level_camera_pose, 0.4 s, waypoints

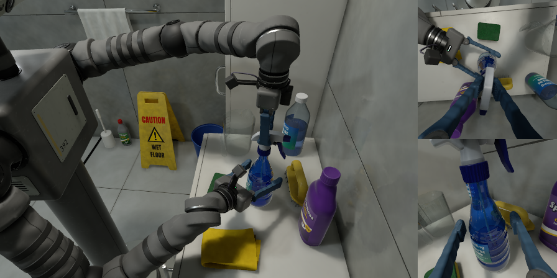R 128 598 523, 68 26 69, 71 0 -70, 95. L 126 451 520, 0 100 1, 37 -1 93, 14. Camera 711, -3 65 76, 100 5 0
R532649381568526569571500430095 L532613380500600501537499593014

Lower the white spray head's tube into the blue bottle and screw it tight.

L531615380500600501537499593000
